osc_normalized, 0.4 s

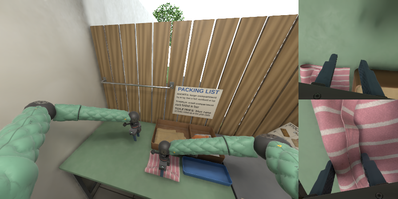R 568 35 28, -19 0 -98, 98 0 -19, 47. L 709 276 152, -1 -7 -100, 99 -14 0, 40. Base. Camera 155 27 821, 86 22 -46, 25 -97 0

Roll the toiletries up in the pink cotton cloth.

[0.006, 0.003, 0.027, 0.002, 0.356, -0.003, 0.17, 0.000, 0.000, 0.000, 0.000, 0.000, 0.000, 0.27, 0.000, 0.000, 0.000]
